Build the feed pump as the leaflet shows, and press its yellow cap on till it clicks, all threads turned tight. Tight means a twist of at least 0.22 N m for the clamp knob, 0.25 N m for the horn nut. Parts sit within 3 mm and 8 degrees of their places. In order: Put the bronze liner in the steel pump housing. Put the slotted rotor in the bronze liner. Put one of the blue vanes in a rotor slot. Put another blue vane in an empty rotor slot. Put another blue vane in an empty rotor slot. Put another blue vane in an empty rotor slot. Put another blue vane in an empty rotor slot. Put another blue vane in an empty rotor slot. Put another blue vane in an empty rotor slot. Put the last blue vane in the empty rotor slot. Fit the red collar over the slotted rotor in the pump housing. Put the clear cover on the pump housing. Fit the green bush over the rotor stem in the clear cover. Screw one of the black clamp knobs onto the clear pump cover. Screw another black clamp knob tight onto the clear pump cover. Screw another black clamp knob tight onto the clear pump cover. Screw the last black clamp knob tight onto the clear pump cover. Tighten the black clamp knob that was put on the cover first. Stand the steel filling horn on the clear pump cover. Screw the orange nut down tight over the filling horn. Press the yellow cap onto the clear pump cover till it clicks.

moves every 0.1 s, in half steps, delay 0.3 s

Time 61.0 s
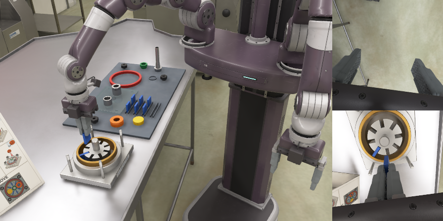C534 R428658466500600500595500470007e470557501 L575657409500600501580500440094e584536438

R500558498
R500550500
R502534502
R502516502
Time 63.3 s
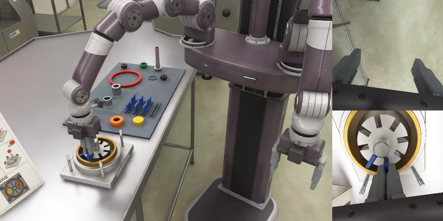C534 R428678464500600500595500470007e466572497 L575657409500600500580500440094e584536437

R502508502
R502508502
R502510502
R500510500
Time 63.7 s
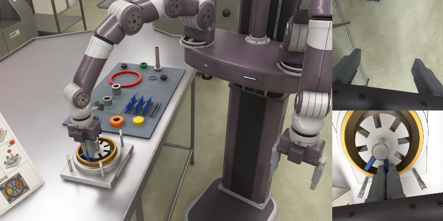C534 R428680464500600500595500470007e466574497 L575657409500600500580500440094e584536438

R500508500
hold
R502500502
hold
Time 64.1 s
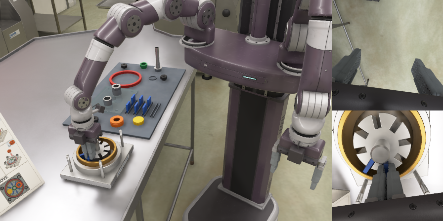C534 R428683464500600500595500470007e466577497 L575657409500600500580500440094e584536438

hold
hold
R502498502500500500510
R502498502500500500507
hold
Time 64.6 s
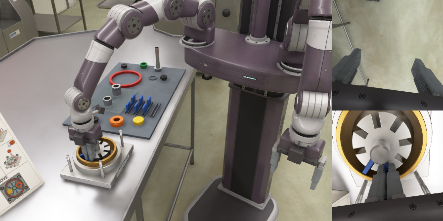C534 R428683464500600500595500470007e466577497 L575657409500600500580500440094e584536438

R502488502
R502472502
R507450507
R516432518500500500516
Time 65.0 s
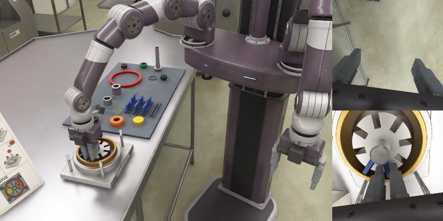C534 R428683464500600500595500470014e466577497 L575657409500600500580500440094e584536437

R530436536
R547456557500498500500
R560480568
R565496575
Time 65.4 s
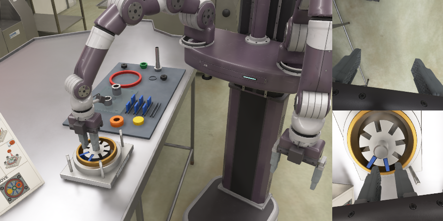C534 R430672467500600500595500470030e467567498 L575657409500600501580500440094e584536437

R565506575
R561508570502502498500
R551506557
R537504541
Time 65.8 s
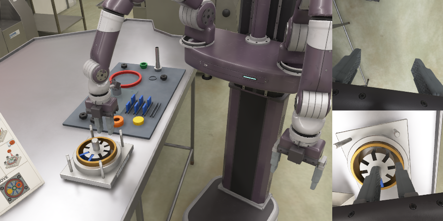C534 R443668482500600499596500471030e472553505 L575657409500600501580500440094e584536437

R521502525
hold
hold
hold
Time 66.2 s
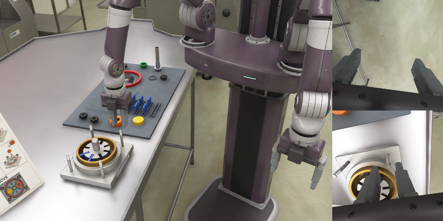C534 R452670492500600500595500470030e475549509 L575657409500600500580500440094e584536437

B497499500
B489496500
B478492500
B466488500
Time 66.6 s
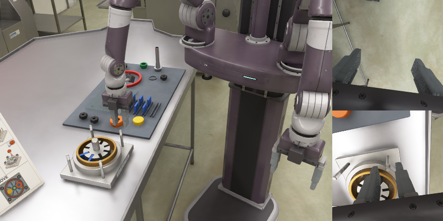C534 R453670493500600501595500470030e475549509 L575657409500600501580500440094e584536437

B457485500
B449483500
B444481500
R500500500 B441479500
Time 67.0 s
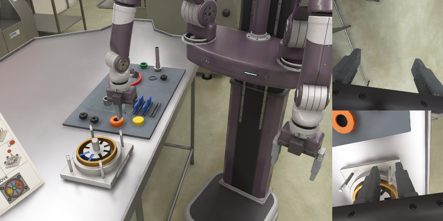C534 R456670504500600501595500470030e478548519 L579657420500600501580500440094e587536447

B439478500
B440479500
B443481500
B448482500
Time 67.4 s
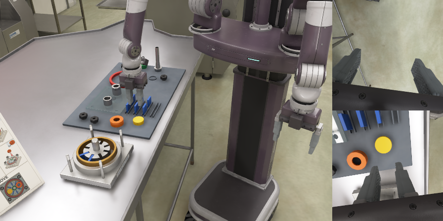C534 R464670529500600501595500470030e485548542 L587657445500600501580500440094e595536470

B455484500
B464487500
B474491500
B485495500
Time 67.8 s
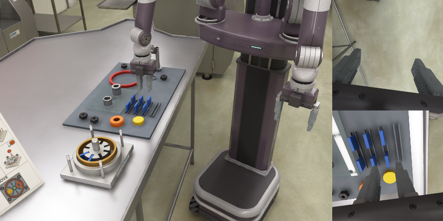C534 R472670554500600500595500470030e493549567 L595657470500600500580500440094e603536495

hold
hold
hold
hold
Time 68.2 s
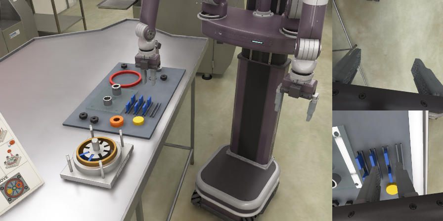C534 R476670564500600500595500470030e497549580 L598656481500600500580500440094e607536508

hold
hold
hold
hold
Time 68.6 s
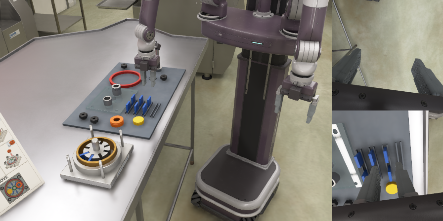C534 R475670563500600501595500470030e497549579 L598657479500600501580500440094e607536508

hold
hold
R500518502500500500497
R498542502500500500494
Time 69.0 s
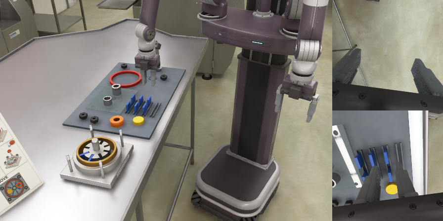C534 R475670563500600501595500470030e497549580 L598657479500600500580500440094e607536508

R496562501
R494572499
R496562499
R500544502
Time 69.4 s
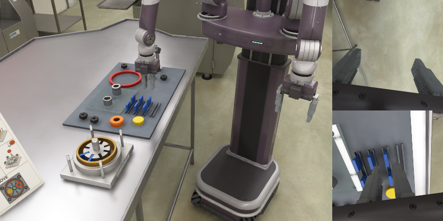C534 R475676563501600501595500470024e496553578 L598657480500600500580500440094e607536508

R502522502
hold
hold
R502498502500500500476
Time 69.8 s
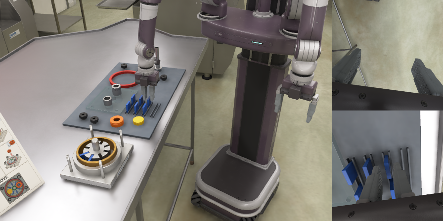C534 R474689563501600501595499470024e491564576 L598657479500600500580500440094e607536508

hold
hold
hold
hold
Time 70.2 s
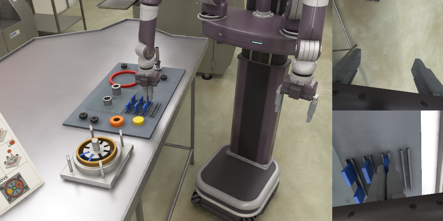C534 R474689563501600501595500470007e491565575 L598657479500600500580500440094e607536508

hold
R502480500
R500460500500502500500
R491444495500512500500
R483438490500524500500
R478448485500532500500
R474464485500534500500
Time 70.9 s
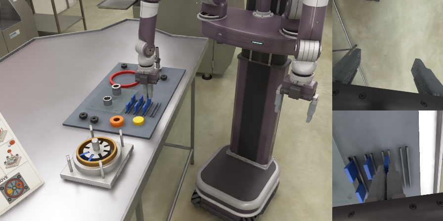C534 R474685563500600501595500469007e492561576 L598657479500600500580500440094e607536508

R474478485500536500500
R474482483500536500500
R474484483500536500500
R474482483498536500500
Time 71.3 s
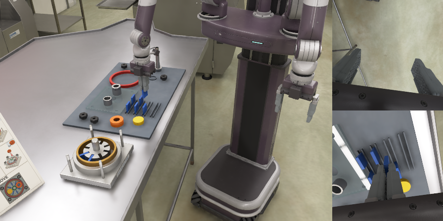C534 R469674560500600501586500449007e494554578 L598657479500600500580500440094e607536508

R474482483498536502500
R476482485500536502500
R476484485500536500500
R474484483500536500500
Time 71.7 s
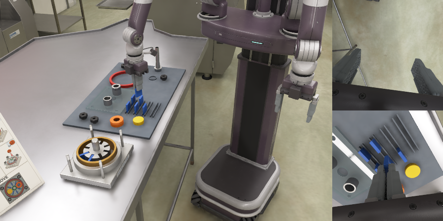C534 R463671555501600501569500427007e493554577 L598657479500600500580500440094e607536508

R474484483500536500500
R474482483498536502500
R476482485498534502500
R476482485500534500500
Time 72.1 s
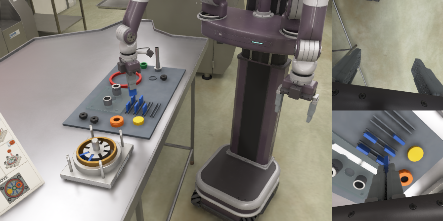C534 R458667552501600501546500411007e492555577 L598657479500600500580500440094e607536508

R474482483500536500500
R474484483500536500500
R474484485500536500500
R474482485500536500500
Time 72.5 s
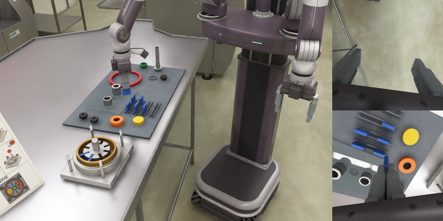C534 R452664548500600500521500402007e491556576 L598657479500600500580500440094e607536508

R476482485500536502500
R478484485498534502500
R481488488498526500500
R487490490500518500500
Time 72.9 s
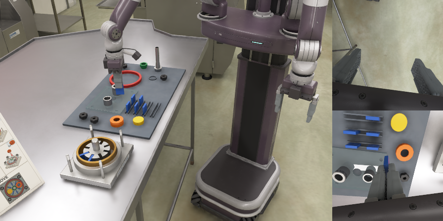C534 R446660543501600501493501400007e489559575 L598657479500600500580500440094e607536508

R494494497500510500500
hold
R502498502
hold
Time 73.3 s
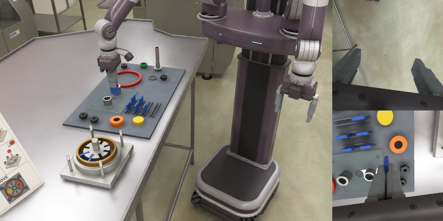C534 R441658540500600500473501404007e488561574 L598657479500600500580500440094e607536508

hold
B506502500
B516506500
B527510499
B537513499
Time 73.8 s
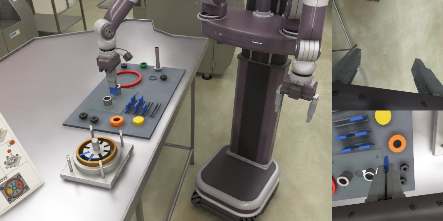C534 R441658540500600500471500404007e487561574 L598657479500600500580500440094e607536508

B545516500
B551518500
B555519499
B557520499
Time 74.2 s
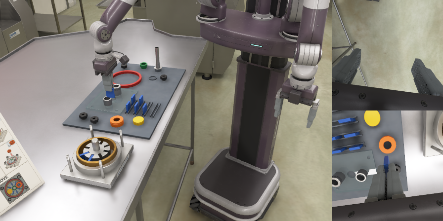C534 R438657530500600500471500404007e484562563 L595656469500600500580500440094e604536497

B556520499
B553518499
B548516499
B540514500
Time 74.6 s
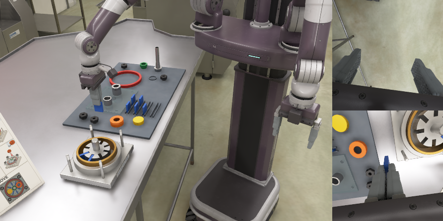C534 R429658506500600500471500404007e476562540 L587657445500600500580500439094e596536473

B531511500
B520507500
B509504500
hold
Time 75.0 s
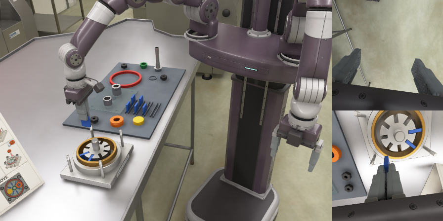C534 R422658485501600501471501404007e469561519 L579657423500600501579500439094e589536452

hold
hold
hold
hold
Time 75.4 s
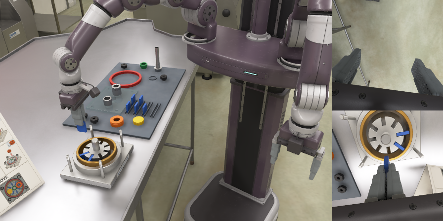C534 R421658480500600500471500404007e468561514 L578657418500600501579500439094e587536447

hold
hold
hold
hold
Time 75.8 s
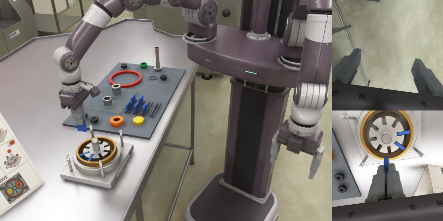C534 R421658480500600500471500404007e468562513 L578657418500600501579500439094e587536446

R502514498
R501532496
R501548496
R501556496
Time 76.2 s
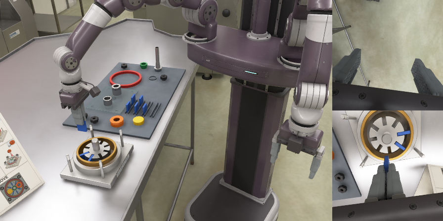C534 R421658480500600500471500404007e468561513 L578657418500600500579500439094e587536447

R502550498
R502534500
R502516500
hold
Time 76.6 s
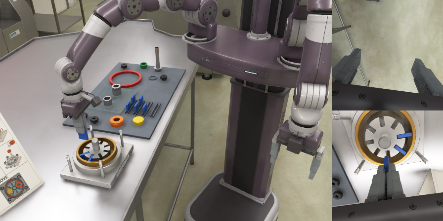C534 R421668479501600501471501404007e466569512 L578657418500600500579500439094e587536446

R502498502
hold
hold
R500498500
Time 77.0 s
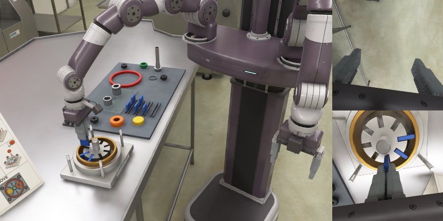C534 R421673478500600500471500404007e465573511 L578657418500600500579500439094e587536447

R498500500502502500500
R500504500
R502510502500500500500
R502510502
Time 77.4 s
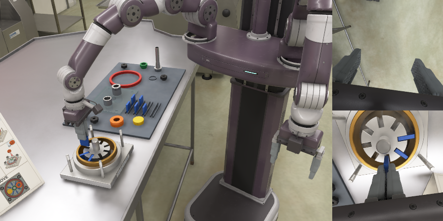C534 R421673478500600500471500404007e465573511 L578657418500600500579500439094e587536446

R502508502
R502508502
R502510502
R502510502
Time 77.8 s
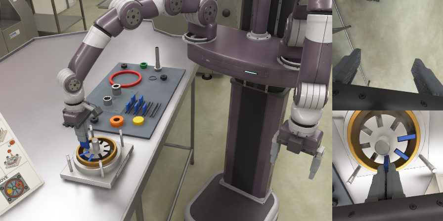C534 R421675478500600501470501405007e465575511 L578657418500600500579500439094e587536446

R502510500
R500510500
R500508502
R502508502
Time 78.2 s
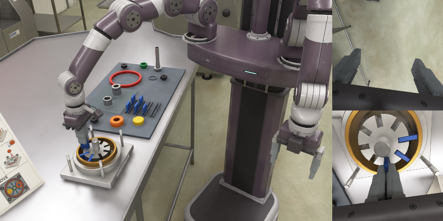C534 R421678479501600501470501405007e465577510 L578657418500600500579500439094e587536446

R502510502
R502510500
R502508500
R502508502
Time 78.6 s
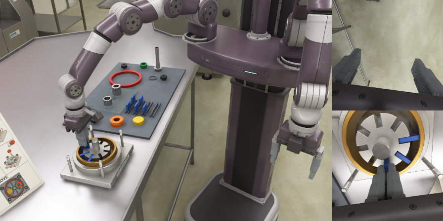C534 R420680478501600501470501405007e464579510 L578657418500600500579500439094e587536446

R502508502
R502506502
hold
hold
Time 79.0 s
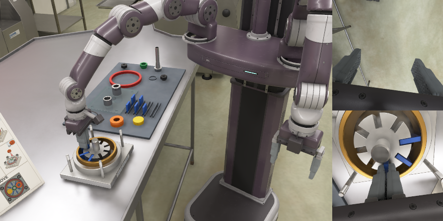C534 R420683478501600501470501405007e464581510 L578657418500600500579500439094e587536446

R502498500
hold
R502498502500500500510
R502498502500500500507
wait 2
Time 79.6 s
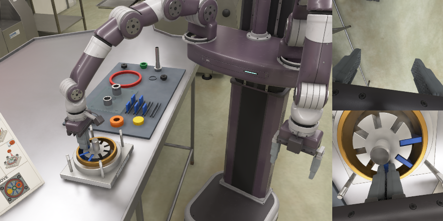C534 R421683478500600501470501405007e464582510 L578657418500600500579500439094e587536446

R500492502
R502474502
R505456505500496500500
R515440510500484500500
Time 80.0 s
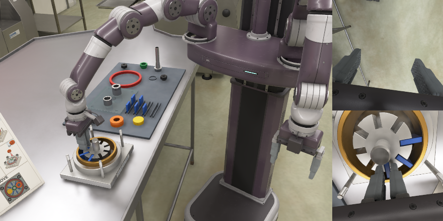C534 R421683478501600501470501405014e464582510 L578657418500600500579500439094e587536446

R522436515500472500516
R528450520500466500500
R529468522500464500500
R531482522500462498500
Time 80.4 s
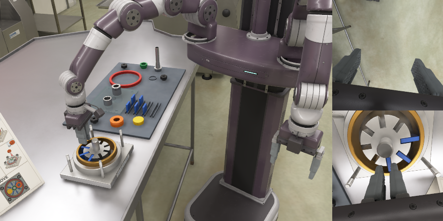C534 R422675479500600501475501403014e465574511 L578657418500600500579500439094e587536446

R532490520502462498500
R530494520502462500500
R529496522500462500500
R529498522500462498500
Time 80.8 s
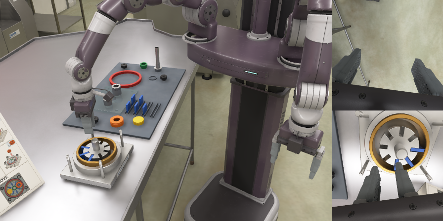C534 R428667483500600500502500400030e469562513 L578657418500600500579500439094e587536446

R531500522500464498500
R531500522500464500500
R529498522500462500500
R530498520500462500500
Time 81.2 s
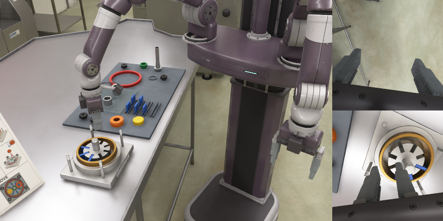C534 R434667488500600501531500405030e471557515 L578657418500600501579500439094e587536446

R529500522500464498500
R529500522500464498500
R529500522500464500500
R530500520500462500500
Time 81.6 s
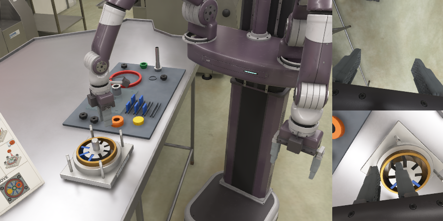C534 R440667492500600500556500417030e474553517 L578657418500600500579500439094e587536446

R532500520500462500500
R529504522500464500500
R529512522502464500500
R528524520502464500500
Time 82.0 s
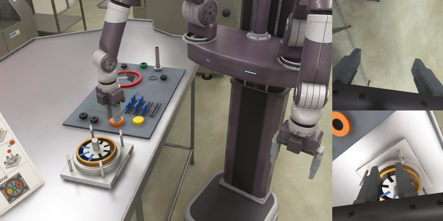C534 R447667497500600500577500437030e476550518 L578657418500600500579500439094e587536446

R526534517500468500500
R517540512500482500500
R507536507500492500500
R501518504
